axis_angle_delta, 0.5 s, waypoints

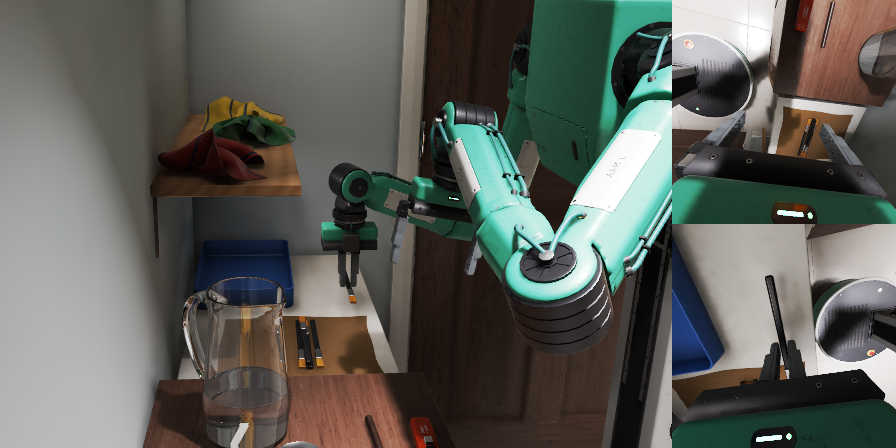R 457 -242 55, -1 0 -100, -100 0 1, 12. L 374 132 234, 18 0 -98, 98 0 18, 110. Base. Camera 640 1175 618, -10 -95 -30, -99 10 2

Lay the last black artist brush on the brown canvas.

right position: 6.8 13.4 0.0; rotation: 0.63 -0.40 0.66 0.7; gripper: 0.9
left position: 0.0 0.0 0.0; rotation: -0.29 -0.96 -0.07 0.1
base: 0.0 0.0 0.0
